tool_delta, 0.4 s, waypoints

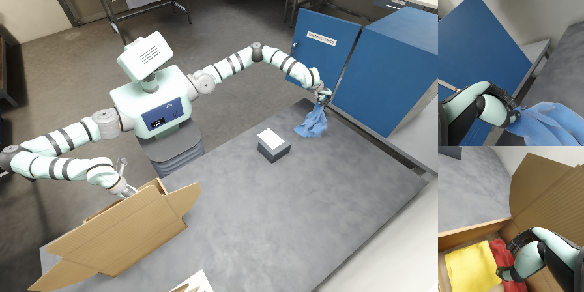R -349 748 328, -13 99 12, 82 17 -54, 35, tips 13 16 104, 18 63 105, 3 64 105. L 457 772 820, 6 100 -2, -96 5 -28, 1, tips 13 -34 103, 18 -48 104, 3 -48 104. Base. Camera 925, -6 79 61, 100 7 0

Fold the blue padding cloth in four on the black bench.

R501494473499500500501t500499500i500500500m500500500 L500499473500501500499t500495498i500503499m500500500 B500500500
